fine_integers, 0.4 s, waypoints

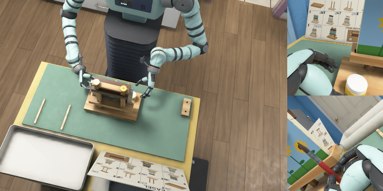R 457 -105 95, 17 98 1, 98 -17 -4, 0, tips 15 29 90, 16 47 91, 6 37 54. L 431 129 102, 40 -57 -72, -81 -58 1, 59, tips 13 -4 105, 20 -75 106, 6 -75 106. Base. Camera 999 161 1312, -41 -1 -91, -21 97 9
45665,-10547,9466,-13431,-10779,-13105,0,1468,2924,9033,1563,4660,9135,554,3679,5449,43098,12934,10185,23332,-11931,9421,5850,1284,-376,10469,1978,-7474,10581,575,-7498,10566,0,0,0

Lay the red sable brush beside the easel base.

45665,-10545,9421,-13438,-10770,-13101,477,1472,2511,9053,1574,5056,9142,551,3681,5442,43096,12938,10181,23330,-11928,9420,5880,1291,-318,10469,1975,-7495,10579,571,-7519,10568,-1,-1,-2
